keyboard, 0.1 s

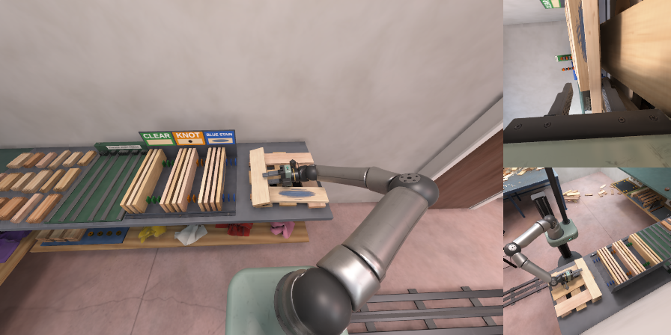R 68 649 510, -98 19 -1, 19 98 0, 46. Base. Camera 739, 0 74 67, 100 0 0

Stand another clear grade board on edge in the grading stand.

> f2 i1 e2 l2 x11
